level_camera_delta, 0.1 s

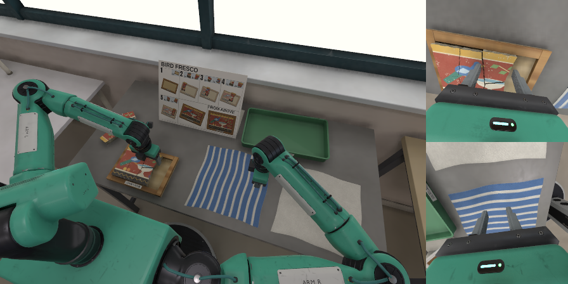R 140 732 308, 1 100 0, -30 0 -96, 41. L -312 793 435, -6 100 3, 94 7 -34, 71. Base. Camera 838, -4 84 55, 100 4 0

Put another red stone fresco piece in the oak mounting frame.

L500500500500500500505 B500500500
